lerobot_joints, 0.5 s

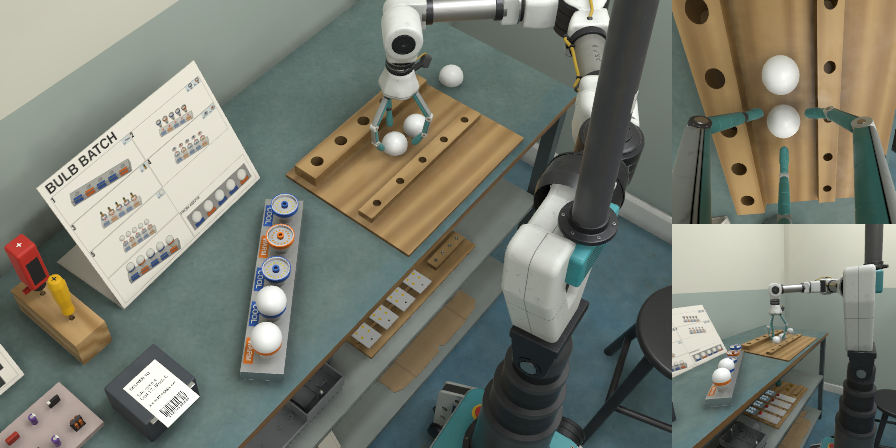R joints 94 63 -92 100 -91 88 78, 511 -296 48, -1 0 -100, -75 66 1, 72, tips 0 -43 199, 37 21 199, -37 21 199. Torso joints 293. Base. Camera -160 900 1488, 35 -50 -79, -82 -57 0
{"j1.pos": 94.0, "j2.pos": 63.4, "j3.pos": -92.0, "j4.pos": 100.1, "j5.pos": -90.7, "j6.pos": 87.8, "j7.pos": 77.9, "grip.pos": 41, "thumb_x.pos": 0.0, "thumb_y.pos": -42.8, "thumb_z.pos": 199.2, "index_x.pos": 36.9, "index_y.pos": 21.4, "index_z.pos": 199.3, "middle_x.pos": -36.6, "middle_y.pos": 21.4, "middle_z.pos": 199.0, "t1.pos": 293.4, "forward.pos": 0.0, "left.pos": 0.0, "turn_left.pos": 0.0}

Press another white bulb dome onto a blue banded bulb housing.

{"j1.pos": 92.8, "j2.pos": 63.5, "j3.pos": -92.3, "j4.pos": 100.1, "j5.pos": -91.5, "j6.pos": 86.4, "j7.pos": 77.9, "grip.pos": 40, "thumb_x.pos": 0.0, "thumb_y.pos": -39.8, "thumb_z.pos": 199.2, "index_x.pos": 34.9, "index_y.pos": 20.4, "index_z.pos": 199.3, "middle_x.pos": -34.7, "middle_y.pos": 20.4, "middle_z.pos": 199.0, "t1.pos": 293.5, "forward.pos": 0.1, "left.pos": -0.1, "turn_left.pos": 0.0}
